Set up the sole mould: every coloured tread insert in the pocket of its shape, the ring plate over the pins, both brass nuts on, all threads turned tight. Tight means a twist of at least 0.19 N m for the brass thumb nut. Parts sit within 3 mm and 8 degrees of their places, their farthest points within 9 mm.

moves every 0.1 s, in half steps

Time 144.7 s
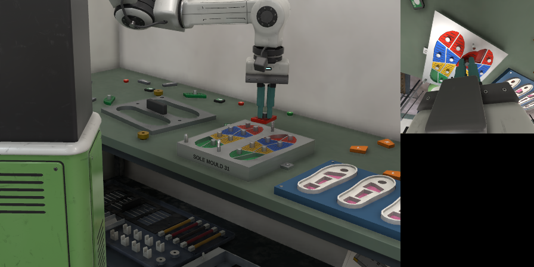C519 R542617606499600500600501493010e466558640

R538534478500490498500
R518526491
R509516497
R502510500
hold
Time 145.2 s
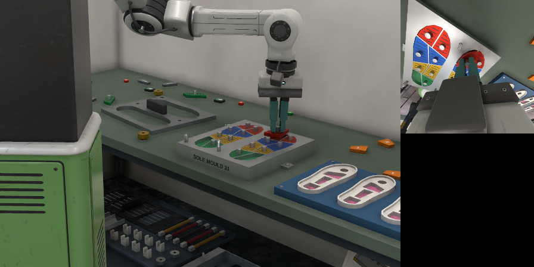C519 R547623603500600500600500497010e470561635

hold
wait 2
R500500500
R500502500500498500500
R500506500
R500508502
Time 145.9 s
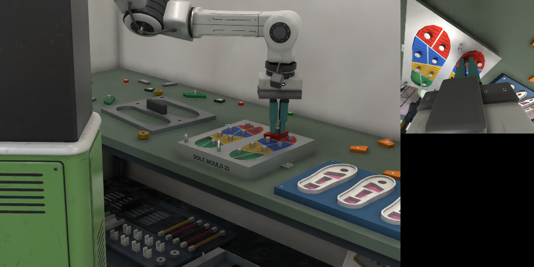C519 R547624603500600500600500498010e470561635

R500510500
R500510502
R500510502500500500510
R500506502500500500507
R500504500
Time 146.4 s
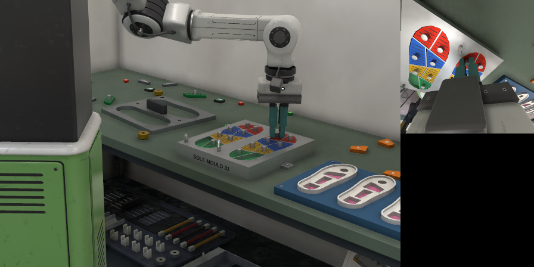C519 R547626603500600500600500498012e470562634

hold
hold
R500500500
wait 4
R500486500
R500472502500500500531e504488513
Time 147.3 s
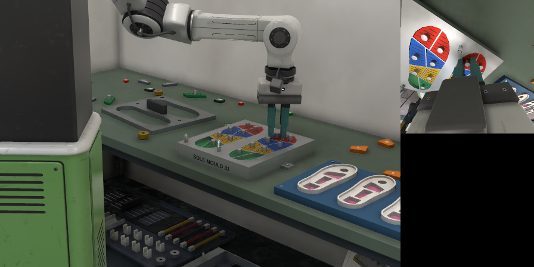C519 R547626603500600500600500498017e470562634

R494460515e497482520
R487456530e486482526
R478460551
R469466572
R459474593500498500500
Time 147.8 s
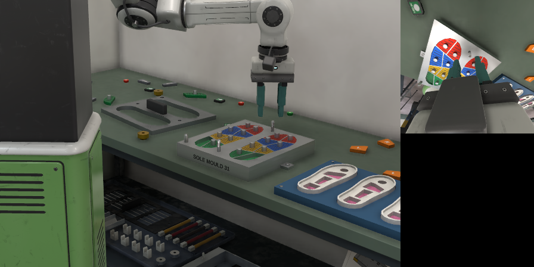C519 R542615613500600500600499498040e464557641

R453482606e435478538
R450490614e433476538
R450494616e437478531
R450496614500498502500e441480525
R450498614e446478522
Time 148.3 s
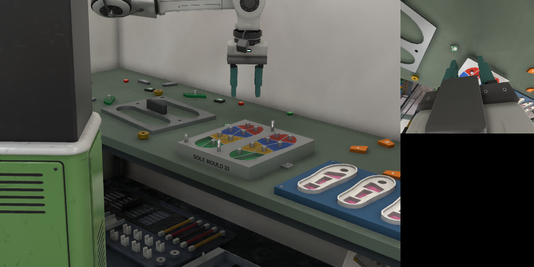C519 R529613643500600500600500499048e447552650

R452500614e451478519
R452500614502498500500e457478518
R452500614e461478516
R450500614e467478515
R450498614500498500500e475476514
